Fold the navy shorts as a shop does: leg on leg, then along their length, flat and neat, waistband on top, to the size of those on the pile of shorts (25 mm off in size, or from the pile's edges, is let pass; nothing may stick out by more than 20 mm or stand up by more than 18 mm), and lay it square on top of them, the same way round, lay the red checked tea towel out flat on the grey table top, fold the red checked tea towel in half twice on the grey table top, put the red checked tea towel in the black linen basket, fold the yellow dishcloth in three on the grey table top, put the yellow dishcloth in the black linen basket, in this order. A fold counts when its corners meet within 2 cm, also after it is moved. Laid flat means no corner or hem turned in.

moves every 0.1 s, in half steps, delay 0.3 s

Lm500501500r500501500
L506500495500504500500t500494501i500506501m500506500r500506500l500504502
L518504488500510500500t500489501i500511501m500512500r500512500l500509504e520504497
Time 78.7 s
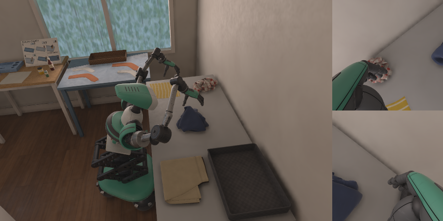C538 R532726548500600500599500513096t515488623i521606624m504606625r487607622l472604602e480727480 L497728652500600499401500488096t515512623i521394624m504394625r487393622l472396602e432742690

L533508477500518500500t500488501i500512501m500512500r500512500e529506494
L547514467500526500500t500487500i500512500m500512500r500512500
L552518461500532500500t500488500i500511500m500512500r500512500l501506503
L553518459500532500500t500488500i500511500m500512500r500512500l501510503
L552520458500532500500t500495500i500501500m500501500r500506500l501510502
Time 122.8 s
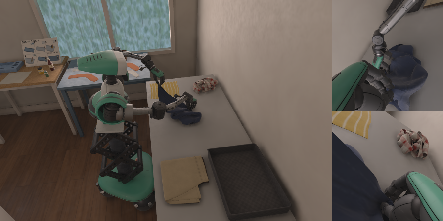C538 R530792620500600500533500594002t517544622i521560625m504560625r488555622l472557609e476724530 L472734629500600501411500546000t516453621i522442626m505450622r488450622l472448609e386696693

R491420471500508500500e514448449 L507452497498498499500
R490422466503510500500e510450441 L507450497498498496500
R487424459504510501500e505454437 L508448496499496494500
R489426453506510499500 L508448496497496493500
R490430449504512498500 L508448496497494493500
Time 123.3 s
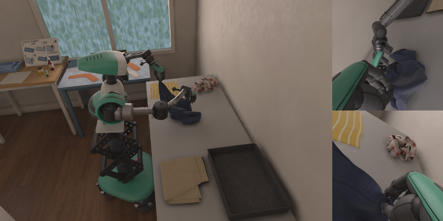C538 R529771613501600500540500592002t517544622i521560625m504560625r488554622l472556609e480711515 L474723628501600499411501545000t516453621i522442626m505450622r488450622l472448609e398710693

R489434446504512498500 L507448497497494493500t503482491
R488436445507512497500 L508448499497496493500
R489438443507512497500 L508448499497496493500
R487438442506512499500e482470438 L508450496497494493500m500503500
R487438442504510498500e478468441 L508450496497494490500
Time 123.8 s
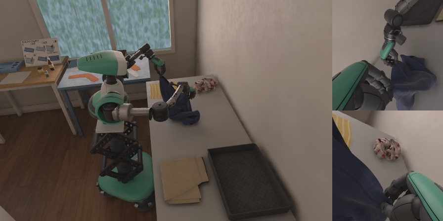C538 R526753600504600505549494587002t517544622i521561625m504560625r488554622l472556609e479702497 L477709627507600497409508541000t516453621i522443626m505450622r488450622l472448609e410713691

R487438442504510498500 L510452497496496492500m500503499
R485436445504512498500 L510454497496496492500t503481491i497519493
R482436446507512497500 L508456496497496493500
R481434447505512496500 L508458496499494492500r500501500l500501500
R481434447505514496500 L509458494499494492500t504480490i500520492m500504499
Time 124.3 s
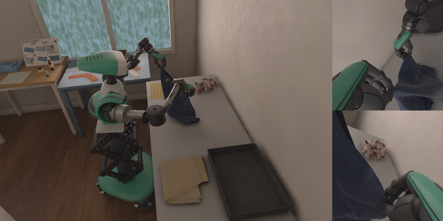C538 R524738587507599509557489581002t517544622i521561625m504560625r488554622l472556609e475696484 L479697626513599494408514537000t516453621i522443626m505450623r488450622l472448609e417712689

R478434448503514495500 L512460494499496492500
R475436448503512495500 L512462494497496493500r500501500l500501500
R474436450505512496500e461480458 L511462491496496492500t503480490m500504498r500501500
R474436450506512495500e460482460 L511462491497496490500l500501500
R473434449505512493500e460486462 L510464493499494492500r500501500
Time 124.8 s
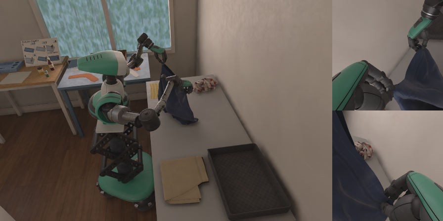C538 R519718571513598513567481572002t517544622i521561625m504560625r488554622l472556609e465691468 L483685625521598493408522532000t515451621i526445626m504450624r488451622l472449609e426707686

R471436450503512495500t502521490m500491496e463488466 L509466491497494493500
R472434453505512496500 L508466489496496492500m501506497
R472434453505514496500 L505468489499496492500
R472434453505514496500i499483494 L504470491499496492500
R471432455505512493500 L502470490497496493500
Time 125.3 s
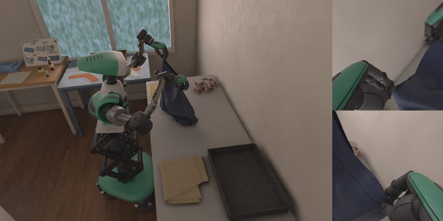C538 R513703559519597516573475563002t516544622i522561625m504561625r488554622l472556609e456687459 L486677623527596492408528528000t514448620i526449625m504449624r488452622l472450609e431704683

R472432456505512493500 L501472488497496493500
R472430456505510493500 L499472487499496492500
R471428458503510492500l501499500 L499474487499498492500
R472428460504510491500e474486489 L499476487497498493500
R473430462504510491500e475486490 L499476487497498493500
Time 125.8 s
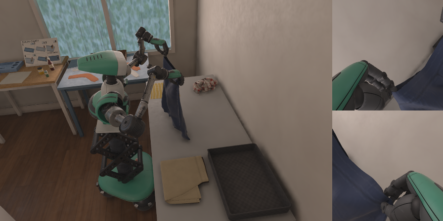C538 R506685547526595518579468553002t517544622i522561626m504560625r488554622l472556609e448686453 L487669620534594491409535524000t515448620i526449625m504449624r488453622l472450609e435699680

R474434464505510493500e480486493 L499478487499496494500
R478446472503508495500 L500484490499498494500
R485464482502506497500 L500490493
R493484493 L500496497498500499500
L500498500
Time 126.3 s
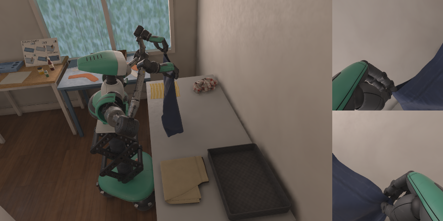C538 R499665535536591519581459543002t516544622i522560626m504560625r488554622l473555609e441682450 L487662616540591491411541521000t515448620i526449625m504449624r488453622l472450609e438695677

hold
R500498500
hold
hold
hold
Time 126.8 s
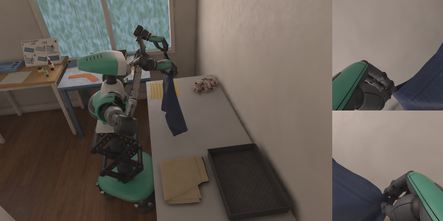C538 R498662533537591519581458541002t516544622i523560626m504560625r488554622l473555609e441681450 L488661616541591490412542520000t515448620i526449625m504449624r488453622l472450609e438695677

hold
hold
hold
hold
hold
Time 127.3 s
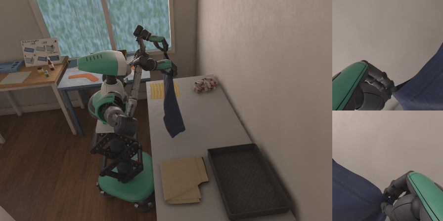C538 R498662533537591519581458541002t516544622i523560626m504560625r488554622l473555609e441681450 L488661616541591490412542520000t515448620i526449625m504449624r488453622l472450609e438695677

hold
hold
hold
hold
hold
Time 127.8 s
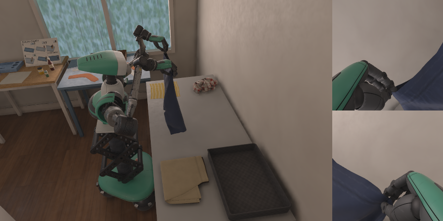C538 R498662533537591519581458541001t516544622i523560626m504560625r488554622l473555609e441681450 L488661616541591490412542520000t515448620i526449625m504449624r488453622l472450609e438695677

hold
hold
hold
hold
hold
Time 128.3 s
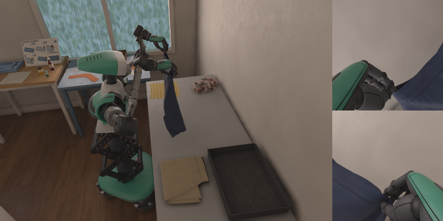C538 R498662533537591519581458541002t516544622i523560626m504560625r488554622l473555609e441681450 L488661616541591490412542520000t515448620i526449625m504449624r488453622l472450609e438695677

hold
hold
hold
hold
hold
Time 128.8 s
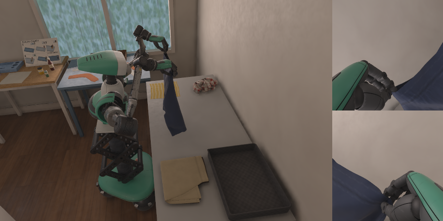C538 R498662533537591519581458541001t516544622i523560626m504560625r488554622l473555609e441681450 L488661616541591490412542520000t515448620i526449625m504449624r488453622l472450609e438695677

hold
hold
hold
hold
hold
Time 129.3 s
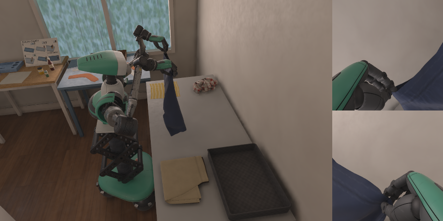C538 R498662533537591519581458541001t516544622i523560626m504560625r488554622l473555609e441681450 L488661616541591490412542520000t515448620i526449625m504449624r488453622l472450609e438695677

hold
hold
hold
hold
hold
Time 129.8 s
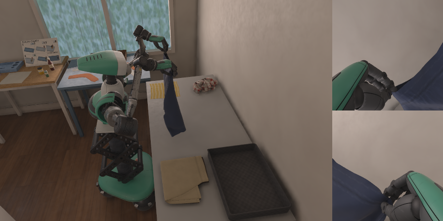C538 R498662533537591519581458541002t516544622i523560626m504560625r488554622l473555609e441681450 L488661616541591490412542520000t515448620i526449625m504449624r488453622l472450609e438695677

hold
hold
hold
hold
hold
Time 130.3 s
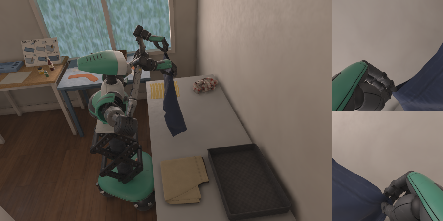C538 R498662533537591519581458541002t516544622i523560626m504560625r488554622l473555609e441681450 L488661616541591490412542520000t515448620i526449625m504449624r488453622l472450609e438695677

hold
hold
hold
R483496493498494503500 L484498498502504504500e488486506
R466494486495488507500 L467498499504510508500e474478516
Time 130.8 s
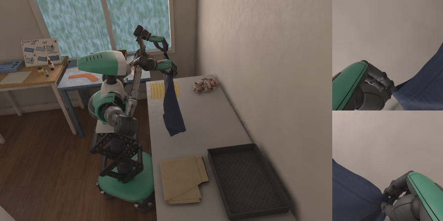C538 R498662533537591519581458541001t516544622i523560626m504560625r488554622l473555609e441681450 L488661616541591490412542520000t515448620i526449625m504449624r488453622l472450609e438695677

R447492478493480510500e491502496 L445496498505518513500e466474520
R432492474491476513500r500499500e483504490 L430496495506524516500e470476515
R425496479490474515500 L423498495507526517500e469474512
R423504485487472515500 L421504493507526517500e469478512
R422516489488472514500 L423514492507526517500e463486518
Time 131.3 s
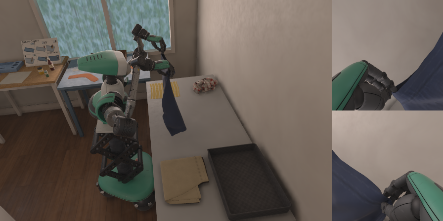C538 R492662531531593519579463549001t517544622i522560626m504560625r488554622l473555609e439682449 L481661615535593490411537528000t515448620i526449625m504449624r488453622l472450609e434692680

R427530493489476512500 L427530493507524515500e465500519
R456548496493484510500 L455548495505516511500e469522522
R493560500497492505500 L491560499503508507500
R528568502500500503500t501522489 L525568503499500502500
R548570505503506500500 L547570506498494499500
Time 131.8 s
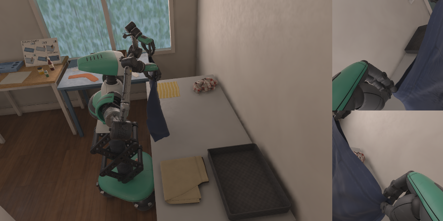C538 R470666526515598515567479571001t517544622i522560626m504560625r488553622l473555609e433686445 L459666613519598490417521551000t515448620i526449625m504448624r488453622l472450609e423689685

R555568505502510497500 L556568508498492496500
R557566506502512497500 L554568506498490496500
R557564506503512495500 L554566506498490496500
R557562506503510495500 L556564508498490496500
R560562505503510495500 L559564507497490493500
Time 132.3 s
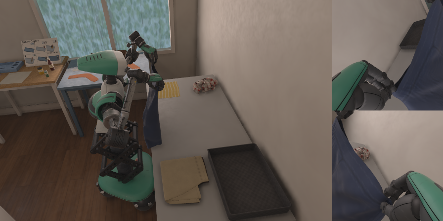C538 R479684527515598515569479569001t517544622i522560626m504560625r488553622l473555609e429694441 L468684614519598490415521549000t515448620i526449625m504448624r488453622l472450609e415700690

R561562507502510497500 L561562507497490493500
R563560508503510495500 L563560508499490494500
R565558509503510495500 L563558508499488494500
R566558507503512495500 L564558506499488494500
R567556506503512495500 L564558506498490496500
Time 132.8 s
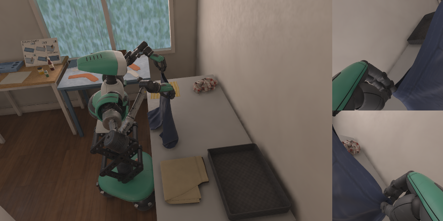C538 R495702529520597516575475561001t517544622i523560626m504560625r488553622l473555609e429698441 L484702616523597490412525540000t515448620i526449625m504448624r488453622l472450609e411706691

R566556507503510495500 L566558507498490496500
R566556507502510494500 L566558507497490493500
R566556507501510496500e534500511 L566558507497490493500
R566556507502512497500 L566556507499490494500
R567556508503512495500 L566556507499490494500
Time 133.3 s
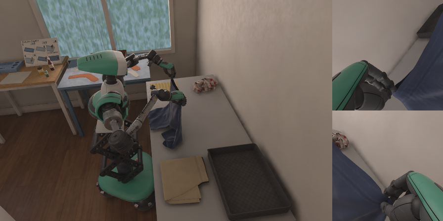C538 R510716531524596516579471554001t517544622i523560626m504560625r488553622l473555609e434700442 L500716618527596491410528532000t515448620i526449625m504448624r488453622l472450609e415711690

R566558507503510495500 L564558506499488494500
R566558507503510495500 L564560506499490494500
R566558507503510492500 L563560508497490493500
R563560508503510492500 L563560508499492492500
R563560508503508492500e535514523 L561560507499492492500
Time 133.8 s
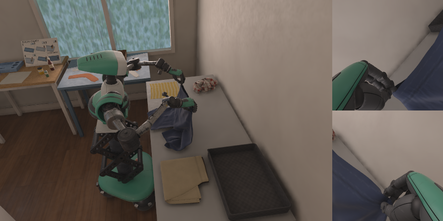C538 R530733534529594516583467545001t517544622i523560626m504560625r488553622l473555609e445702448 L519733620532594493408533523000t515448620i526449625m504448624r488453622l472450609e422720686

R563558508503508492500 L560560505499492492500e523528477
R564558506503508492500 L560562505499492492500e525528476
R563560508503508492500 L561560507500492490500
R561562507503508492500 L561562507499492492500
R564558506503508492500 L564558506499492492500
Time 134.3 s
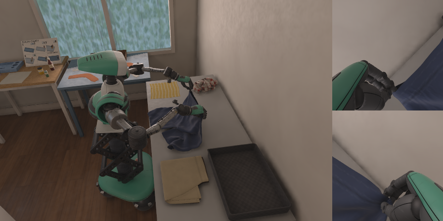C538 R545748536535592516584462539001t516544622i523560626m504560625r488553622l473555609e453706453 L534748622537593494409538516000t515448620i526449625m504448624r488453622l472450609e427727681

R566558507503508492500 L564560506499492492500
R566558507504508491500 L564560506500492490500
R566558507504508491500 L564558506500492490500
R567556508503510492500 L566554507499492492500
R570552508503510492500 L567552508499492492500
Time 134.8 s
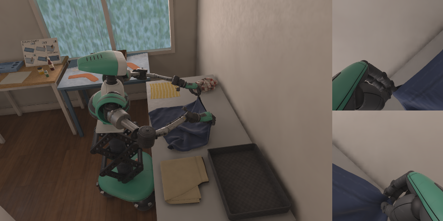C538 R561765538541590515584456533001t516544622i523561626m504560625r488553622l473555609e462715463 L551765624544590496411544510000t515448620i526449625m504448624r488453622l472450609e435736673

R573548507502508490500 L570550508500492490500i494513494
R570546508502508490500e524546581 L570546508500492490500
R559538507504508491500e519536577 L560534505500494490500
R545524505503506492500e511528564 L542524503500496493500i498515493
R523510502 L523510502
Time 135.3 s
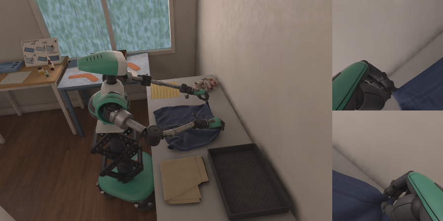C538 R579780540548586515582450526001t516545622i523561626m504560625r488553622l473555609e470728479 L568780627550586498414550504000t514447620i524449625m504448624r488453622l472450609e444743658

hold
R500498500 Lt502490494i495506497
hold
Li496506497
Li498508496
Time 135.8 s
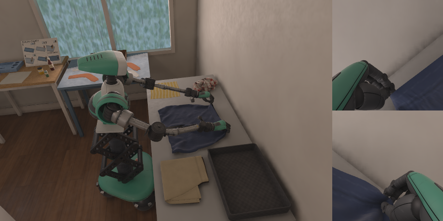C538 R589786541552584514581446522001t516545622i523561626m504560625r488553622l473555609e472733492 L578786628554584500416554501000t516442617i524456622m504449624r488453622l472450609e450743646

R500498500
hold
hold
R500502497 L500502503
R499506494 L503506507
R499506494 L504506508
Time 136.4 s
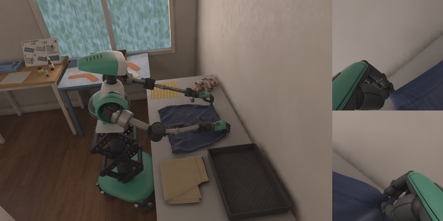C538 R589786541553584514581446522001t516545622i523561626m504560625r488553622l473555609e472734492 L578786628554584500416554501000t515442617i522454623m504449624r488453622l472450609e450744646

R500502497 L502502504
hold
hold
Rt502518491i498484494m501492497r500501500l499501500 Lt503494497i498506497m500504498r500499500l500499500
Rt501505497i498493497m501498498r499507500l499507501 Lt502507503i499498500m500497500r499492501l500494500
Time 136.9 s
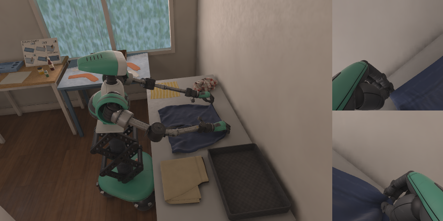C538 R589788540553584514581446522001t516545622i523561626m504560625r488553622l473555609e472734492 L579787629554584500416554501000t515442617i522454623m504449624r488453622l472450609e451743646

Rt499487502i498504499m500506500r500514500l499513501 Lt501522506i499484503m500493500r500487501l499487501
Rt499480503i499509500m500509500r500510500l500510500 Lt501529507i500480503m500488501r500486500l500485500
Rt499480502i500510500m500509500r500509500l501507499 Li500483503m500490501l500490500
Rt499488501m500505500r500505500l501506499 Lr500492499l501494499
Rt500496500i500502500m500501500 Lt501529510m500490503l501496500
Rt500501500 Lr500497500
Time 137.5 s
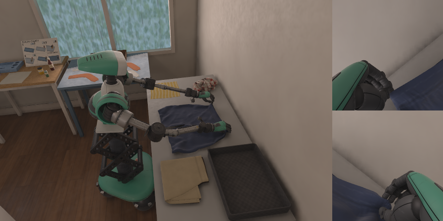C538 R589787540553584514581445522026t515527624i521568625m504568625r487566622l472567609e472734492 L579787629554584500416554501000t514443615i521452621m503445622r487438622l472435610e451743646

Ri500499500 Lm500490503l500498500
Rt500501500 Lm500490503
hold
Lm500489504
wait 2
Li500487503
Lm501499500
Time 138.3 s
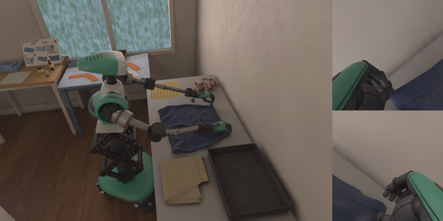C538 R589787541553584514581445522030t515524624i521569625m504569625r487570622l473572609e472734492 L579787629554584500416554501000t513446616i521452620m503441623r487433622l472431609e451743646

Lt501504500i499498500
Lt501504500
Lt501504500
Lt500503500
L500500500
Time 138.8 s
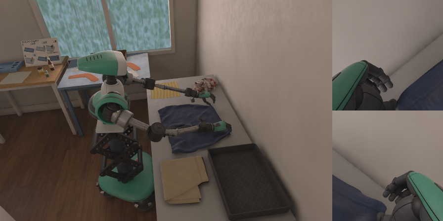C538 R589787540553584514581445522030t515524624i521569625m504569625r487570622l473572609e472734492 L578787629554584500416554501022t515470624i521434625m504433626r487433622l472431609e451743646

hold
hold
R503482492500500503500t500497500i500503500m500503500r500503500l500502500 L503484510500500503500t500504500i500497500m500497499r500497500l500497500
R505464482498500506500t500493500i500507500m500507500r500508500l500507500 L503466520501502506500t499511500i500491500m500492499r500491500l500491500
R506442470496496509500t500493500i500507500m500507500 L501444530500504510500t500511500i500490500m500490500r500490500l500490500
R502434462495492514500 L495436535501508513500t500506500
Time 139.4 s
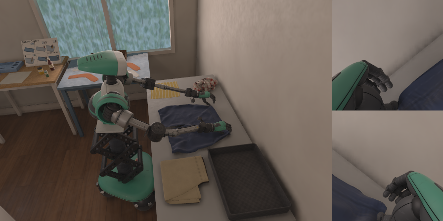C538 R589786540552584514581446522031t515524624i521570625m504570625r487570622l473573609e472733491 L579787629553585500415553501027t515475624i521433625m504433625r487432622l472430609e451742646

R498436462496490512500 L487442532501510513500t500501500
R490450469498490510500 L481458523500510510500
R487460476496490509500 L479466519500510510500
R491462479497492508500 L481468516500508510500
R491470481498494506500 L484474513500506507500
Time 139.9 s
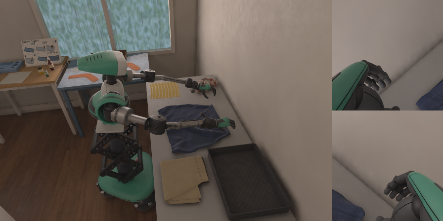C538 R589773533544589515584454529045t515517624i521577625m504577625r487578622l473579609e476714486 L577774636546589498411546507046t515484624i521423625m504423625r487423622l472421609e452731656

R490478483498496506500 L484482508499506504500
R489482485497496505500 L484484508502504504500
R489482485497496505500 L484484506502504504500
R488484486497496508500 L485482507499504504500
R490482486497496508500 L485482507499506504500
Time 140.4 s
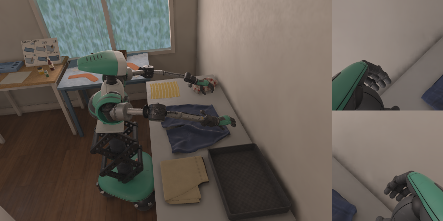C538 R587764527538591515584459535045t515517624i521577625m504577625r487578622l473579609e476693489 L572767640540592495409540513045t515484624i521423625m504423625r487423622l472421609e449724664

R487476484497494508500 L479478509501506506500
R475462470495488511500 L460468518502510511500
R462448456494484515500 L441458522502516514500
R454448448494482515500 L428456522503522517500e459470547
R448460446492480514500e467482450 L423464522505524518500e457472543
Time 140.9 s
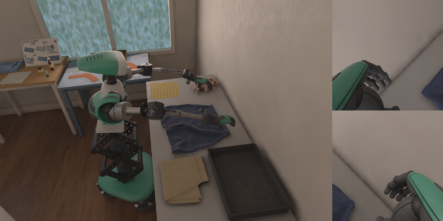C538 R583758523532594515584465542045t515517624i521577625m504577625r487578622l473579609e473688484 L566761643534594494408535519045t515484624i521423625m504423625r487423622l472421609e445721670

R443472445491478513500e466492444 L421474522506524516500
R440476446492478511500e463498442 L418478518505524513500
R436480448492478511500e457502443 L418480516505524513500
R432484447491480509500e455508442 L416484514506524512500
R430484450491480509500e453514442 L418484513505524511500
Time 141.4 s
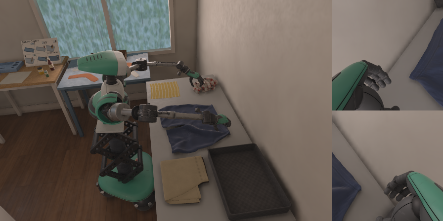C538 R569747508518598512578479559045t515517624i521577625m504577625r487578622l473579609e464683470 L545752648521598493411522539045t515484624i521423625m504423625r487423622l472421609e432715681

R427486454493480510500e450526443 L417488510505522511500
R426488455494482508500e448528446 L418490508505520511500
R426492455493482507500e447532450 L419492507505520511500
R426492460493482507500e450530457 L421492505505520511500
R424494459494484508500e447534460 L419494504505520511500
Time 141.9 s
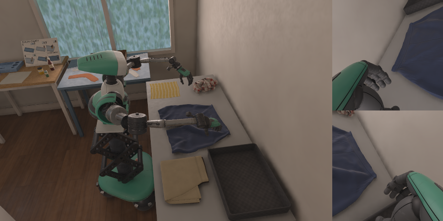C538 R550744495508599507568489573045t515517624i521577625m504577625r487578622l473579609e451687455 L523749650511599495419512558045t515484624i521423625m504423625r487423622l472421609e419712689

R423496460494484508500e447534465 L418498501506518509500
R426498463494484508500 L424498500506516509500
R442496471497488505500 L440496499503514507500
R459498481498492503500 L458500500501510506500
R481500492
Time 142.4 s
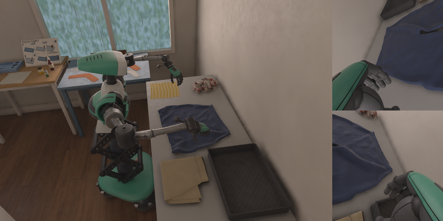C538 R532743484502600502558497581045t515517624i521577625m504577625r487578622l473579609e439694446 L503748651503600499428503570045t515484624i521423625m504423625r487423622l472421609e408709692

R496500499 L496500499
hold
L500500500
hold
hold
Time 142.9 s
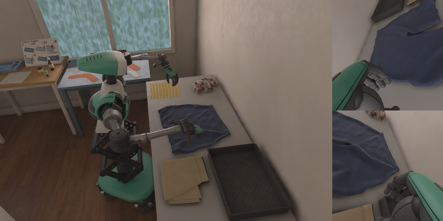C538 R525743481500600500555500584045t515517624i521577625m504577625r487578622l473579609e433698442 L496747651500600500433500574045t515484624i521423625m504423625r487423622l472421609e402708693

R500498500
L500502500
hold
hold
hold
L500498500
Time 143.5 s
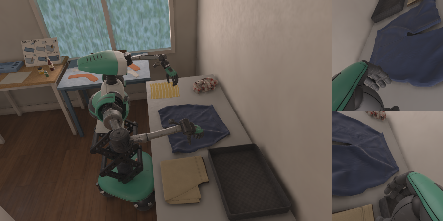C538 R525742481500600500555500584045t515517624i521577625m504577625r487578622l473579609e433698442 L496748651500600500433500574045t515484624i521423625m504423625r487423622l472421609e402708693

R498498499 L500496500
Re503512500 Le502510501
R500496500e503522500 Le503520502
Re506532499 Le504528501
Re506534499 L502494501e506528502
R497498500e506536499 Le506532502
Re507540500 Le508536503
